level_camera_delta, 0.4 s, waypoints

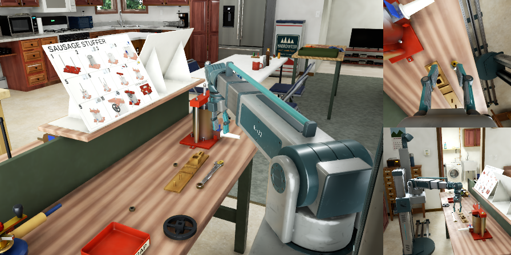R 115 465 1167, 11 99 10, 69 -1 -72, 41. Base. Camera 603, 0 37 93, 100 0 0

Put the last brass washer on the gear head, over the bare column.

R499569455503509498500
